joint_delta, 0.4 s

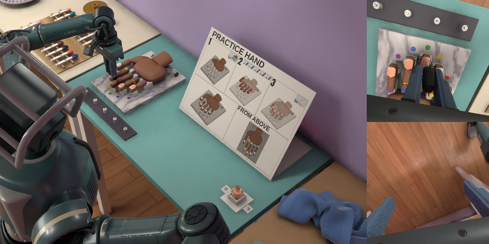R joints 117 28 68 110 65 90 38, 57 -590 950, 0 0 -100, 0 100 0, 110. L joints 90 90 -77 110 -85 104 -145, 346 459 889, -2 1 -100, -26 96 1, 18. Torso joints 249. Base. Camera 32 -912 2045, 27 65 -72, 91 -41 -3

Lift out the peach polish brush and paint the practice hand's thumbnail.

L499486503482494498494490 B500500500
